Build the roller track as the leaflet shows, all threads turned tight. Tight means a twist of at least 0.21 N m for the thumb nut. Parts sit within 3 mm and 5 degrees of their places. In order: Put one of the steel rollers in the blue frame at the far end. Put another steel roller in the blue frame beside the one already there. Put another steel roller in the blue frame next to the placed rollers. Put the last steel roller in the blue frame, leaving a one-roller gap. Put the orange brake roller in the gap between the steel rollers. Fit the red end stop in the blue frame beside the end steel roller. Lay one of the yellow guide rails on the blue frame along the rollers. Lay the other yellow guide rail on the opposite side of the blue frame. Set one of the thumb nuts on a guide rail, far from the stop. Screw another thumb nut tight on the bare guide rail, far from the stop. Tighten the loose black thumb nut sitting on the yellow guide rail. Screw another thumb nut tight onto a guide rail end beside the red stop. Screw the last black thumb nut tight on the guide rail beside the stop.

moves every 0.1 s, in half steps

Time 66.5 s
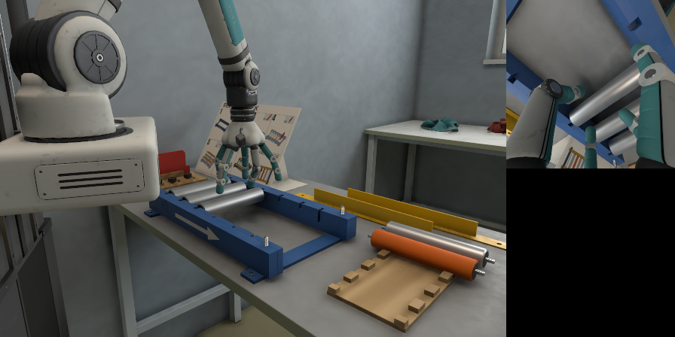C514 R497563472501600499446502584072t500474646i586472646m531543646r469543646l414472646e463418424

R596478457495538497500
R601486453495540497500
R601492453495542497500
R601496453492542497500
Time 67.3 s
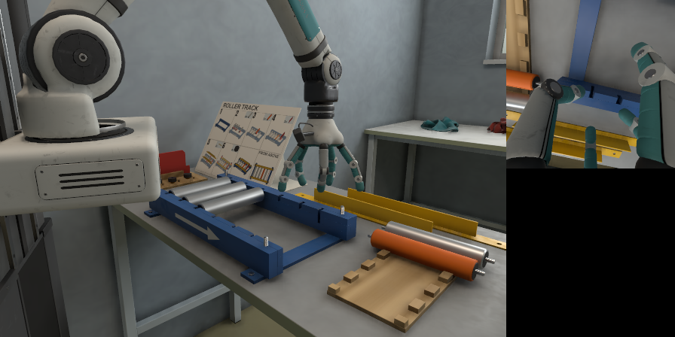C514 R541562452498599490505510599072t500474646i586472646m531543646r469543646l414472646e483424418

R601506453494542498500
R599506452494542498500
R599510452493542500500
R601512453493540500500
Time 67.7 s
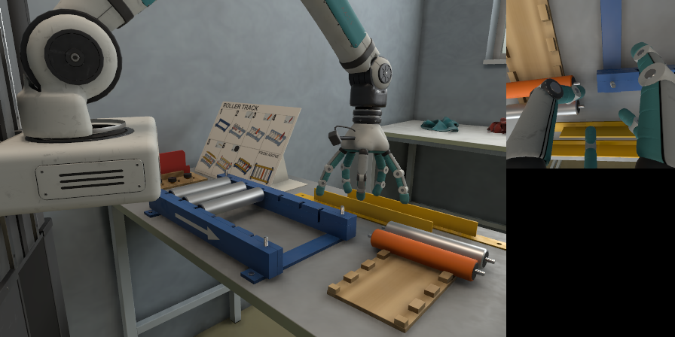C514 R562564442494599486535515592072t500474646i586472646m531543646r469543646l414472646e496433415

R601514453494540501500
R599516452494540501500
R598518454494540501500
R591520458497538501500
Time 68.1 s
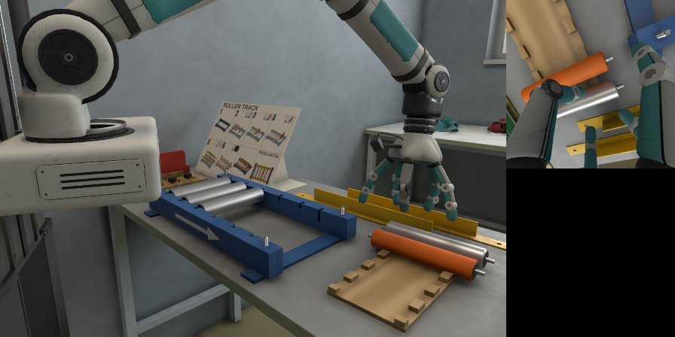C514 R584568432488598485561519577072t500474646i586472646m531543646r469543646l414472646e509449412

R579522462497532501500
R554522471497522501500
R532520483498514499500
R514510492
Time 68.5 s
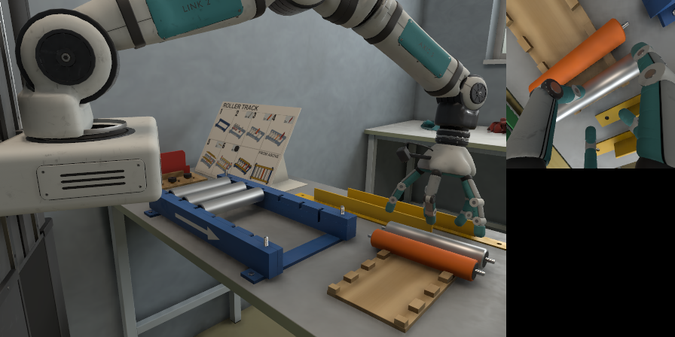C514 R594572427484598486572521566072t500474646i586472646m531543646r469543646l414472646e517463409

R502502497
hold
R498498499500500500500
hold
